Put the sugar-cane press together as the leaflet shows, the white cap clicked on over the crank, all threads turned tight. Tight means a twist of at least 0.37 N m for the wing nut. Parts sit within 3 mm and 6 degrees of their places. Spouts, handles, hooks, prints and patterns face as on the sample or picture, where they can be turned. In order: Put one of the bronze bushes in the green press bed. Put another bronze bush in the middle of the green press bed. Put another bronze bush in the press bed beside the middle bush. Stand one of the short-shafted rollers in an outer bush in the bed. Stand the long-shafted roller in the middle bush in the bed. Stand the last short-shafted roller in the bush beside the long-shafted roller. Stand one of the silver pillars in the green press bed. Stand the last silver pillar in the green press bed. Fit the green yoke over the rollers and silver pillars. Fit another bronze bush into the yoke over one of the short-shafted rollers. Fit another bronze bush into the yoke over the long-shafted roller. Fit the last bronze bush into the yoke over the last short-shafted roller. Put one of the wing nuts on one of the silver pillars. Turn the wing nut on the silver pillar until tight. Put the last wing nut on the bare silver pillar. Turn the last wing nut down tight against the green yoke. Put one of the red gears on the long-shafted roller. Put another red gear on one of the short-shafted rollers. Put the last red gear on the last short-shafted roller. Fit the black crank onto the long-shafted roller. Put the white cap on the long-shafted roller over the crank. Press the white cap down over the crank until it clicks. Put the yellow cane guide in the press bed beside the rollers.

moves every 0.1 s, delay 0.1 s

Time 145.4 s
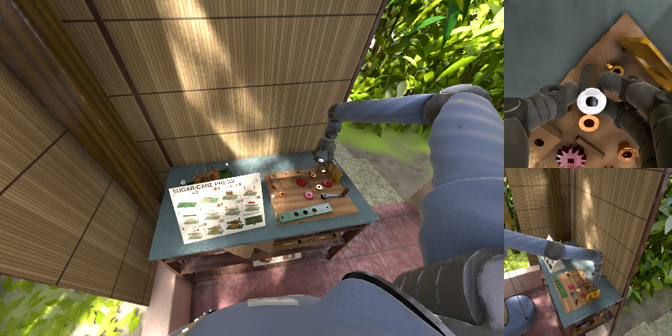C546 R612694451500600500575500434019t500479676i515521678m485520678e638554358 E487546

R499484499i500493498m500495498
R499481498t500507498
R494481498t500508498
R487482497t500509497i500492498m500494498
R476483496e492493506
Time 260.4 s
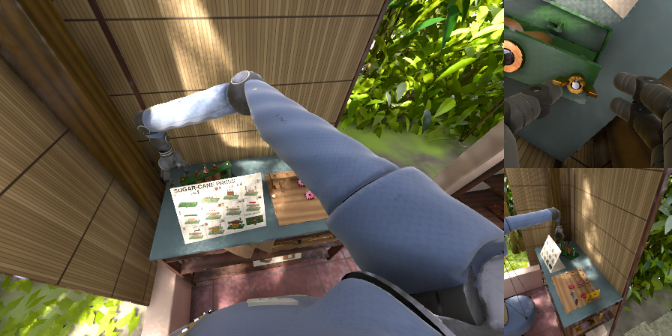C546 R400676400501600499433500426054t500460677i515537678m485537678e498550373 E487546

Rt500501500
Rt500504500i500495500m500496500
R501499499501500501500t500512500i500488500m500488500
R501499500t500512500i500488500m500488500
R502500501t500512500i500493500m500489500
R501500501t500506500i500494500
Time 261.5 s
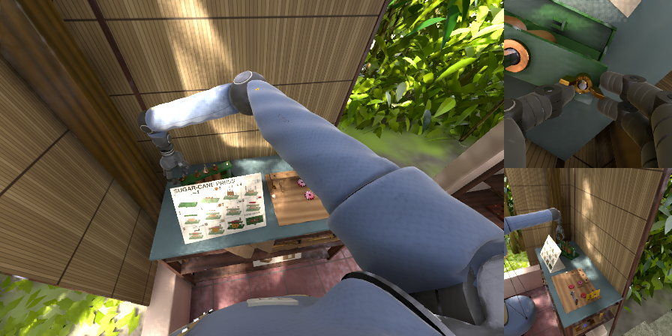C546 R402676401500600500433500426024t500475676i515522678m485521678e500551374 E487546

R501499501
Rt500502500
R501500499t500501500
Rt500499500
R500499499t500499500
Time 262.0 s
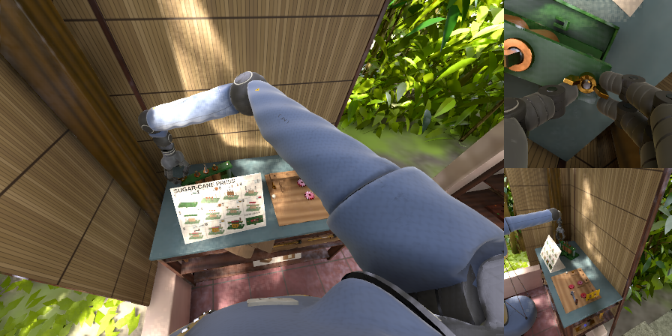C546 R402677402500600500433500426021t500478677i515521678m485521679e500551374 E487546

hold
hold
R500499499500512500500
R501499500500524500500
R502499500500528500500e501512501
R502499500500529500500e498500499
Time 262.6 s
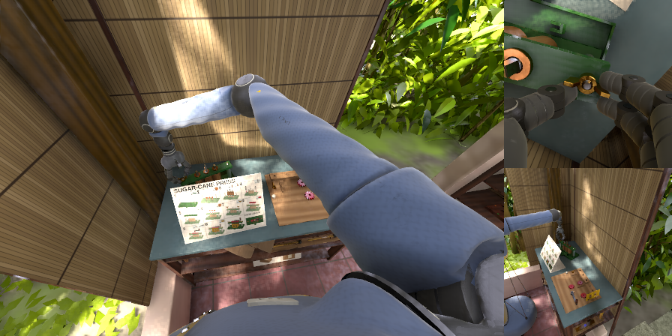C546 R402677403500600499421500439022t500477677i515521678m485521679e501553375 E487546

R502499500500529500500
R501498500501528500500e501506499
R502499499501528500500e499501500
R502498499500528500500e499500499
R502498499500528500500e500505500
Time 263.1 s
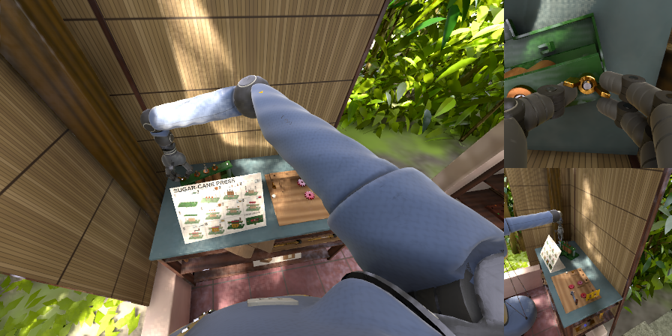C546 R403676403500600500400500494022t500477677i515521678m485521679e502553375 E487546

R502500499500528500500e498500499
R501499499500528500500
R501498498500528500500e500506500
R502499498500528500500i500501500e499501500
R502499498500528500500e499499499
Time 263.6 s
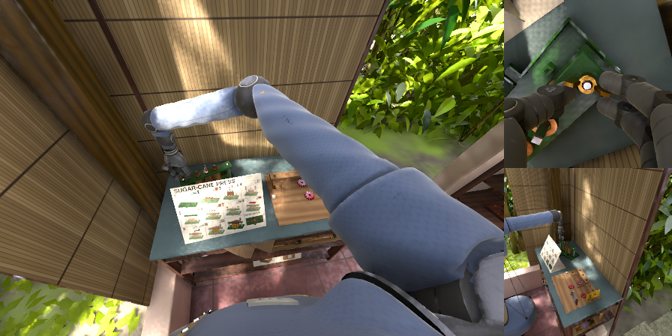C546 R404677403500600499408500540022t500477677i515521678m485521679e503554376 E487546

R501499498501529500500
R501499498501529500500e500506500
R501499497500528500500e498500499
R501499497500528500500
R501498497500529500500
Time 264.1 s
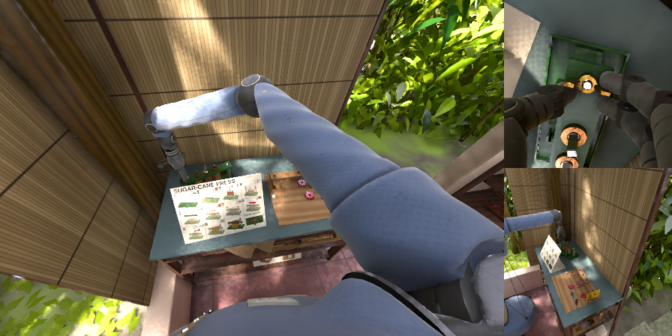C546 R405676403500600500442500581023t500477677i515522678m485521679e504553376 E487546

R501499497500527500500e501511500
R500499498500517500500
hold
Rt500501500
Ri500500499
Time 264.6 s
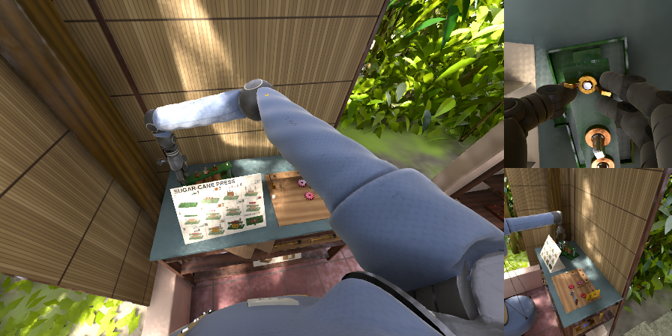C546 R406677402500600500473500596023t500477677i515522678m485521679e506557377 E487546

hold
R500499499501496500500
R499499500501490500500i500499500
R499498500500487500500
R499498500500487500500
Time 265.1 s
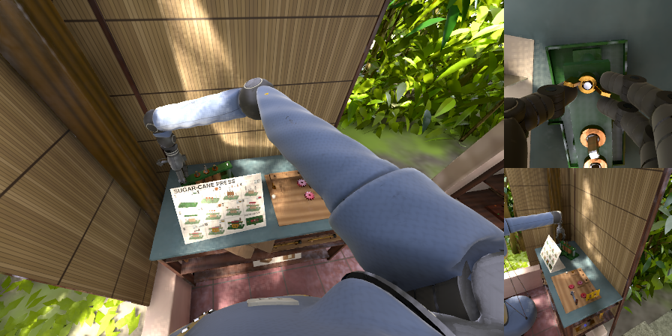C546 R406677402500600500463500593022t500477677i515522678m485521679e506556377 E487546

R499499499500492500500
hold
hold
hold
R500495498
R500491498
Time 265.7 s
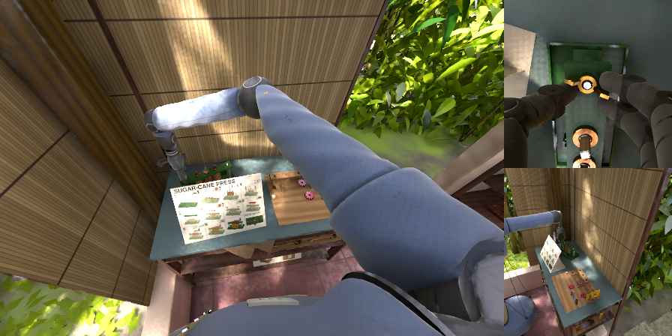C546 R405677402500600500454500589022t500477677i515521678m485521679e505555377 E487546

R499487499
R499485499
R500487499e498492500
R500491499
hold
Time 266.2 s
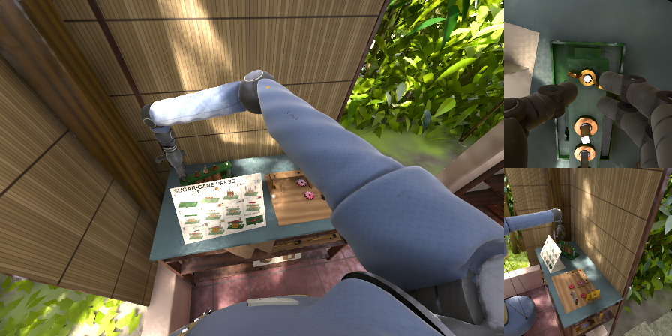C546 R406671402500600500454500589022t500477677i515521678m485521679e506551377 E487546

hold
hold
hold
R499499499500487500500
R498498500500475500500
R498498500500471500500
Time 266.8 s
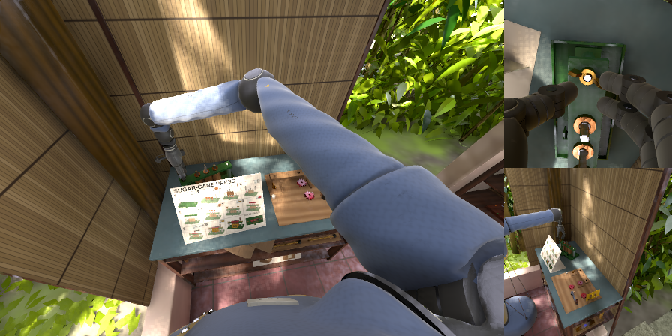C546 R405671402500600500443500582022t500477677i515521678m485521679e505548376 E487546

R498498500500470500500e491489496
R498499500500470500500
R497499499500471500500
R497499500501471500500
R498498500501471500500e491488495
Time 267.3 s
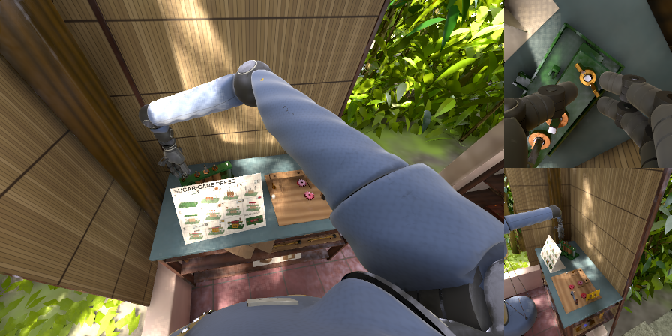C546 R404671403500600499408500539022t500477677i515521678m485521679e502542375 E487546

R498499499500470500500
R497498498500470500500
R497499498500471500500
R498498498500471500500
R498498498500471500500
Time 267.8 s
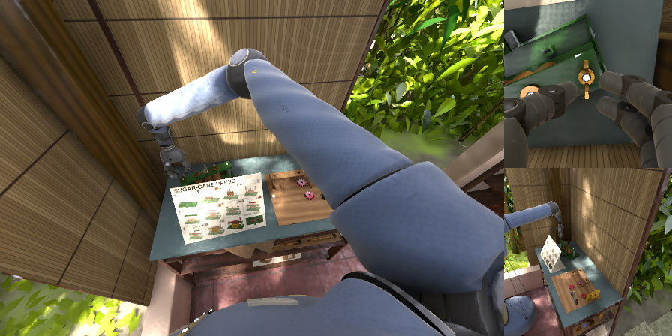C546 R403671403500600500401500490022t500477677i515521678m485521679e499537373 E487546

R498499497500470500500e494499497
R498499497500470500500
R498499498500471500500e496507499
R498498498500471500500
R499499497500471500500e496506499
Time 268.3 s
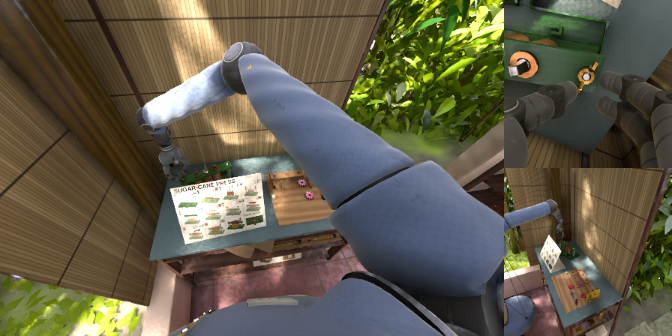C546 R402670403500600499421500438022t500477677i515521678m485521679e497534372 E487546

R499498496501471500500e496504499
R499499497500471500500e497503499
R499498497500470500500e496505499
R499499497500470500500
R500500496500471500500e497503499
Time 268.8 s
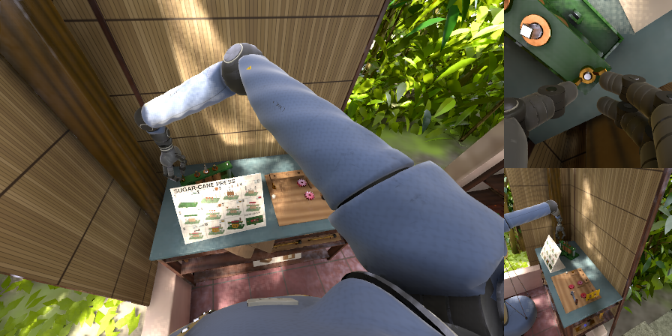C546 R402670402500600499466500406022t500477677i515521678m485521679e496534371 E487546

R500498497500471500500e498505500
R501499497500471500500
R500499497501471500500e499504500
R500498497501470500500
R501499497500472500500e499503500
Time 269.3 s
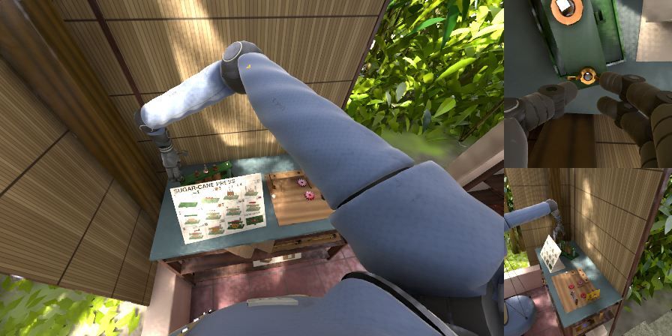C546 R402670400500600500521500402022t500477677i515521678m485521679e496533371 E487546

R500498498500483500500
hold
hold
hold
R500501498
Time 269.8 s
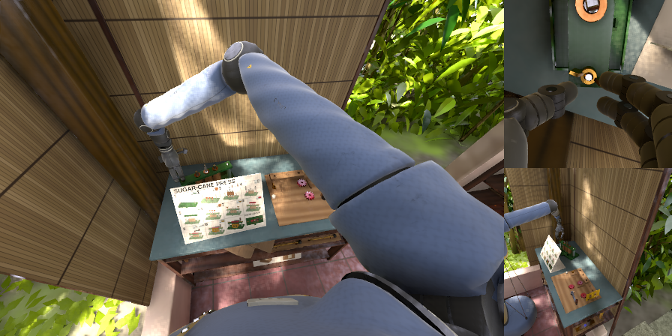C546 R402670400500600500546500411022t500477677i515521678m485521679e496533371 E487546

R500504498
R500507499
R500508499
R500508499
R500508499
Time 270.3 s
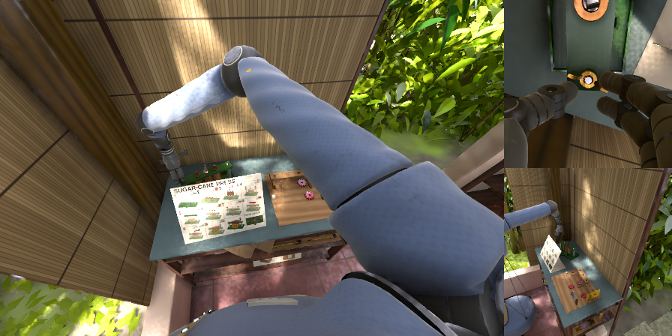C546 R402674400500600500546500411022t500477677i515521678m485521679e496535371 E487546

R500506499
R500504498
R500502499
R500500499
hold
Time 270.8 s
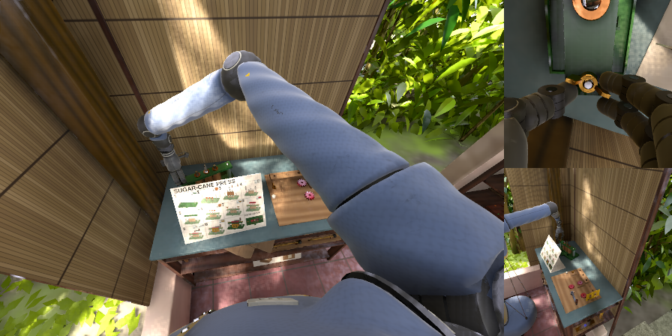C546 R402677400500600500546500411022t500477677i515521678m485521679e495538371 E487546

hold
R500499499500511500500
R500499500500522500500
R499499501500527500500
R499499500500527500500i500500501
R499499500500527500500t500499500
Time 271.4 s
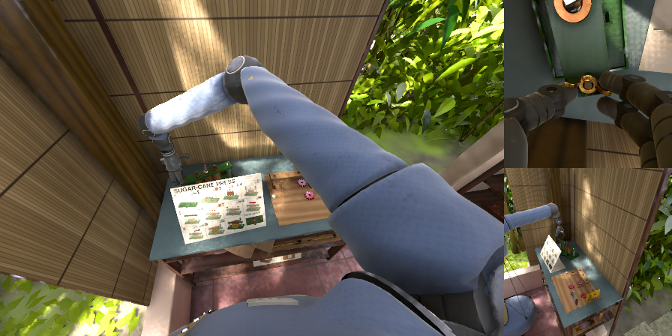C546 R402677401500600500521500402022t500477677i515522678m485521679e497542373 E487546

R499499500500526500500
R500499500500517500500
R500499500500508500500i500501500
hold
hold
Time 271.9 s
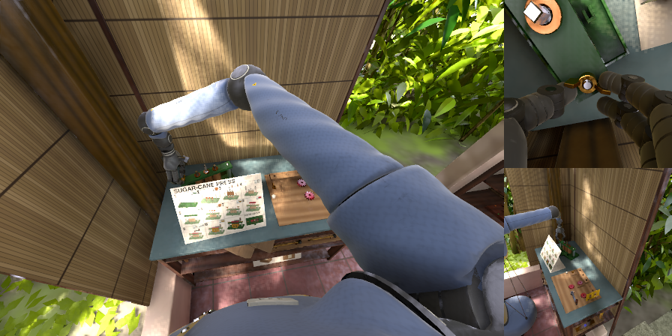C546 R402677401500600499489499401022t500476677i515521678m485521679e498546373 E487546

R499499498501496500500i500501500
R499499498501489500500
R499499498500486500500i500501500
R500499497500486500500
R500499497500492500500
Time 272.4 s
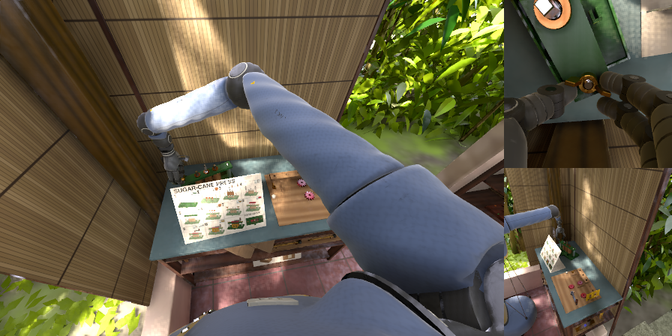C546 R402677401500600500504500400023t500477677i515522678m485521679e497545373 E487546

R500499498
hold
Ri500499500
hold
R500495499
R500489499
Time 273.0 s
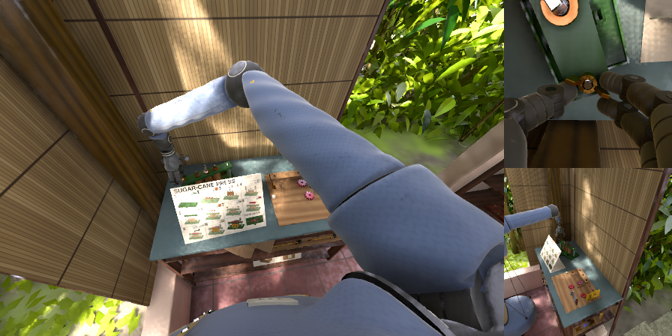C546 R402677401500600500511500401022t500477677i515522678m485521679e497544373 E487546

R501481499
R505474499t500496500i500504500m500504500e504482500
R516468500t500488500i500513500m500513500
R528466501500499500500t500488500i500513500m500513500
R540470503
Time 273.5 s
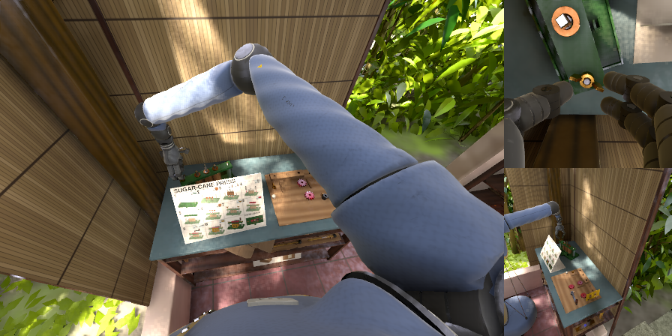C546 R409663401500600500512500401042t500467677i515531678m485531679e507532375 E487546

R547477504
R552489504
R553500504e546495511
R552510504e542500509
R551516504
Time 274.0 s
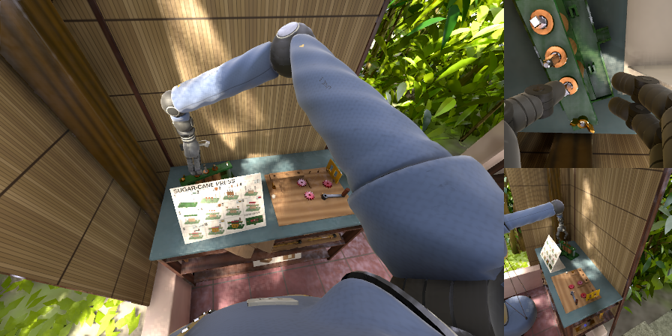C546 R433658404500600500512500401049t500464677i515535678m485535679e527525381 E487546

R550518503
R550518504
R551518503e540507504
R551518503500499500500
R550517504
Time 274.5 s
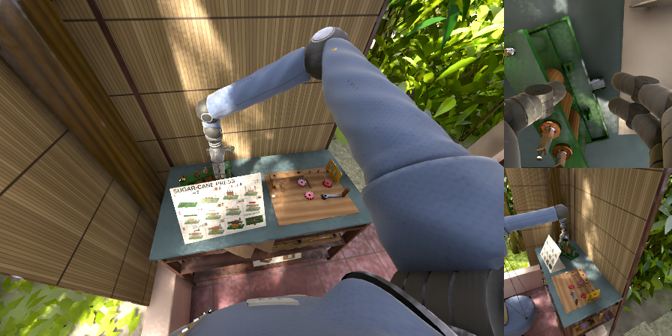C546 R461668406500600500512500401049t500464677i515535678m485535679e551528384 E487546

R550518503
R550518504500500499500
R550518504e538507497
R550517503e537507496
R550517503e541512495
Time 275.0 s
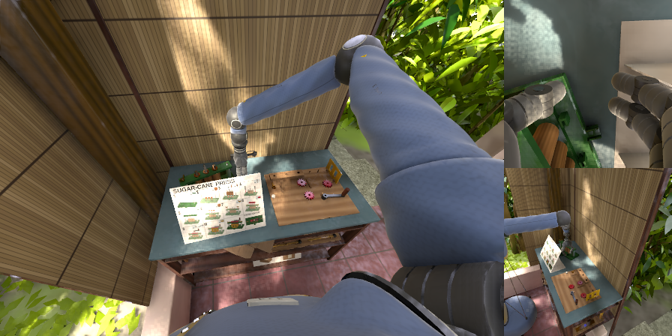C546 R488679409500600500513500401049t500464677i515535678m485535679e574532383 E487546

R551518503e548523493
R551519503e545526492
R549519504500499500500
R545519504e537520490
R539520502e536528489
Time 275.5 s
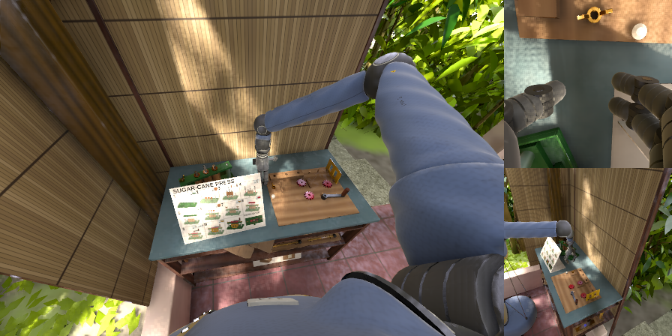C546 R515690411500600500514500401049t500464677i515535678m485535679e597541379 E487546

R533519501e526524491
R523515501
R514511501e515524495
R509510499e513526495
R507506499
